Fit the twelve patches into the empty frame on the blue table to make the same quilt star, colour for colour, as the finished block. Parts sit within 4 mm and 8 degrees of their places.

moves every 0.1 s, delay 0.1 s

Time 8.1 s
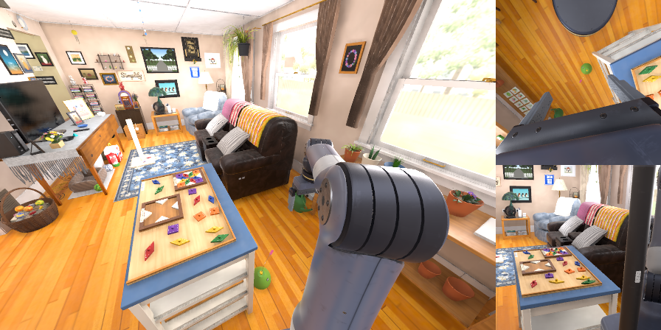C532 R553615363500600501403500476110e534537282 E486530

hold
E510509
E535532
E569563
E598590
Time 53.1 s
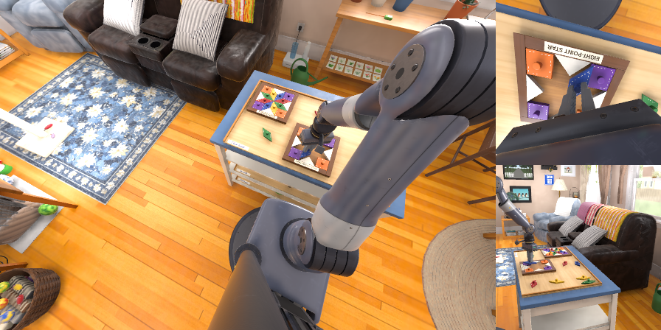C568 R565661338501600500400501490013e555534288 E525566

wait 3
R502505500
R503511501
R503512501
R501510500
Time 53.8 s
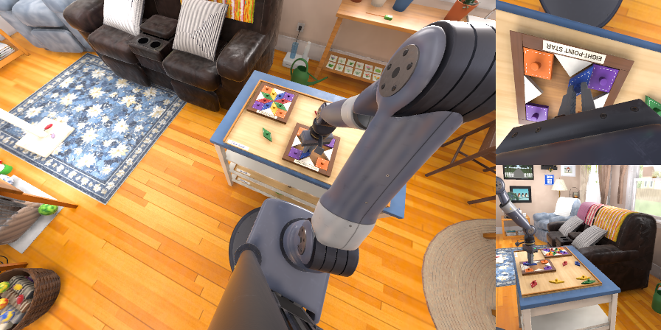C568 R565664338500600500400500490013e556535290 E525566

R500507499
R499505498
R499503498
hold
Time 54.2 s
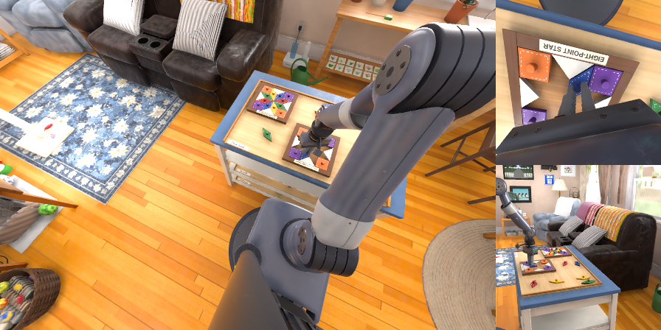C568 R565667338501600500400501490013e556537293 E525566

hold
R500501499500500501518
hold
hold
hold
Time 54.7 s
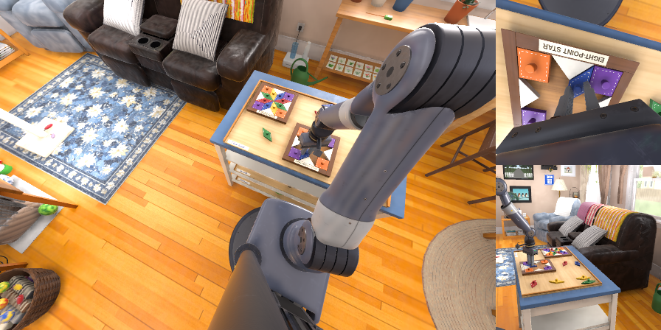C568 R565668338500600500400500490027e557537293 E525566

R500495499
R500487499
R497483501500502500500
R492484505500506500500
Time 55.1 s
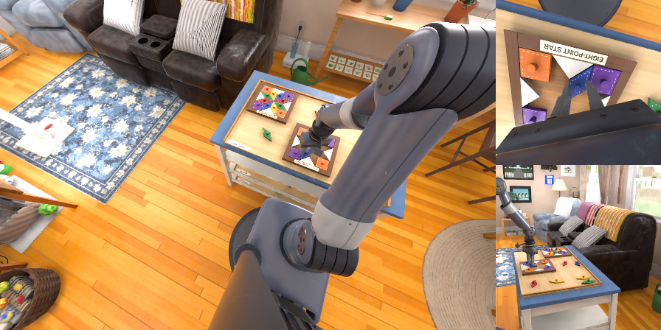C568 R565665338500600500400500490031e556536291 E525566

R482490511500511500500
R470495520500515500500
R459499526500518500500
R453500530500519500500
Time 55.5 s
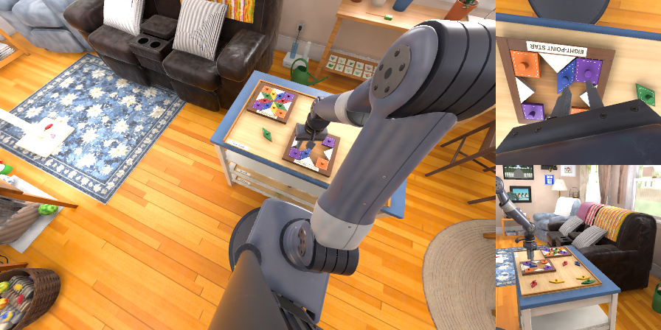C568 R557661343500600500400500505031e552535291 E525566

R451500532500519500500
R450500532501519500500
R454503529501519500500
R462507524500519500500
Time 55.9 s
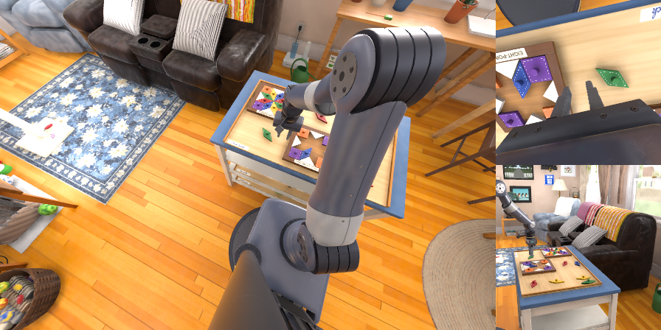C568 R536661356500600500406501533031e542540298 E525566

R474509518500516501500
R484508511501511501500
R492509505501507500500
R497513501
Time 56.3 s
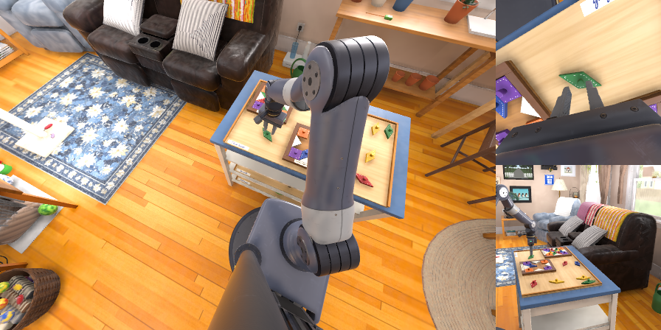C568 R523664364500600500416500554031e535546304 E525566

R500512500
hold
R501500499
hold
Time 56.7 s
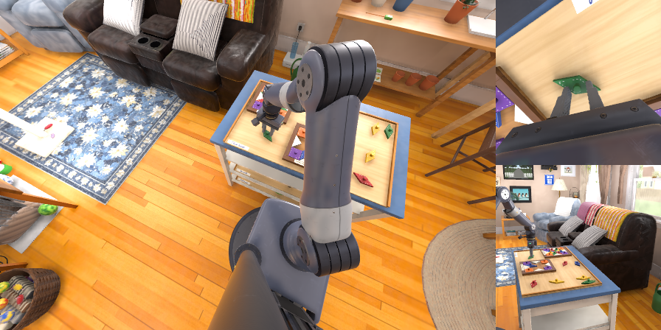C568 R522669365501600500417501556031e534549307 E525566

hold
hold
hold
R500499499500500500469
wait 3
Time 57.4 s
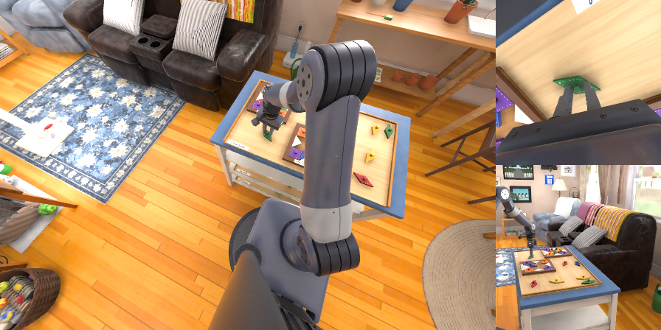C568 R522669365501600500417501556020e534549307 E525566

hold
hold
R501498499
R501493499
R501486499
